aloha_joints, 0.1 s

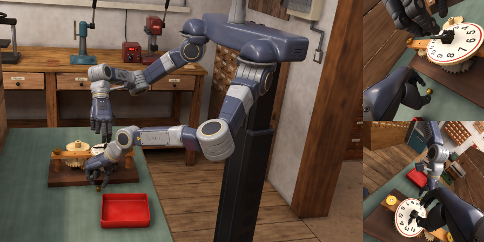R joints 36 53 -65 87 74 -80 -40, 491 -69 164, 0 0 -100, 20 98 0, 29, tips 15 25 124, 23 69 125, 6 69 125, -10 40 66, -21 39 59. L joints 31 65 -102 77 59 -37 14, 548 42 45, 0 0 -100, -74 67 0, 14, tips 16 -27 125, 15 -67 125, 7 -44 66, -10 -42 59, -22 -40 53. Torso joints 692. Base. Camera 870 1187 777, -44 -81 -38, -89 45 9
[0.545, 1.139, -1.784, 1.339, 1.026, -0.648, 0.252, 0.14, 0.016, -0.027, 0.125, 0.015, -0.067, 0.125, 0.007, -0.044, 0.066, -0.010, -0.042, 0.059, -0.022, -0.040, 0.053, 0.620, 0.932, -1.132, 1.521, 1.286, -1.392, -0.699, 0.30, 0.015, 0.025, 0.124, 0.023, 0.069, 0.125, 0.006, 0.069, 0.125, -0.010, 0.040, 0.066, -0.021, 0.039, 0.059, 0.692, 0.000, 0.000, 0.000]

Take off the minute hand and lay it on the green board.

[0.554, 1.194, -1.770, 1.391, 1.057, -0.689, 0.275, 0.14, 0.016, -0.027, 0.125, 0.015, -0.067, 0.125, 0.007, -0.044, 0.071, -0.010, -0.041, 0.063, -0.021, -0.040, 0.056, 0.621, 0.930, -1.133, 1.520, 1.285, -1.391, -0.701, 0.30, 0.015, 0.024, 0.124, 0.023, 0.069, 0.125, 0.006, 0.069, 0.125, -0.010, 0.040, 0.065, -0.021, 0.039, 0.059, 0.693, 0.000, 0.000, 0.000]
